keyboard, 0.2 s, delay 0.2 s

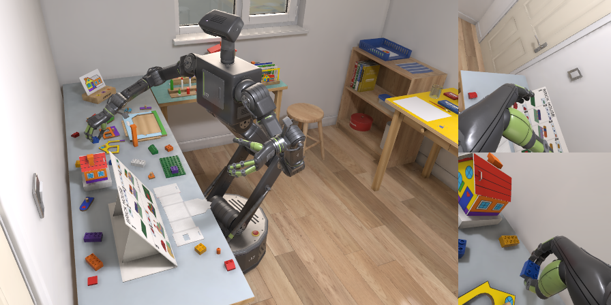R -633 1025 1608, -29 95 -9, -68 -27 -68, 26, tips 15 25 124, 23 66 126, 6 67 125, -9 40 58, -21 41 52. L 40 722 1058, -99 5 16, 14 -35 93, 96, tips 15 12 123, 21 -106 124, 4 -106 125, -13 -107 122, -28 -104 102. Base. Camera 1109, 2 56 83, 100 -3 0

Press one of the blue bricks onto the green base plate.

R> d44 r4 s14 k5 e2 j5 x15 ring -1 1 -1
